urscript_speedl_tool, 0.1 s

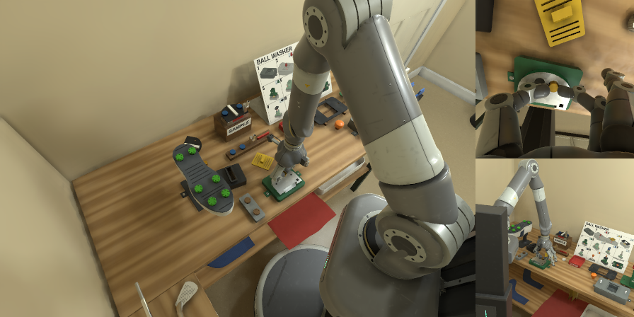R 183 832 534, 0 100 0, 72 0 70, 12, tips 0 -21 158, 30 95 177, 0 15 160, -30 98 175. Base. Camera 875, 0 81 59, 100 0 0

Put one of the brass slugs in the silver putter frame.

speedl(in_tool([0.000, 0.000, 0.018, 0.00, 0.00, 0.00]), a=5)
rq_move(255)
set_thumb([0.000, 0.000, 0.000])
set_index([0.000, 0.000, 0.000])
set_middle([0.000, 0.000, 0.000])
set_ring([0.000, 0.000, 0.000])
set_base([0.000, 0.000, 0.00])
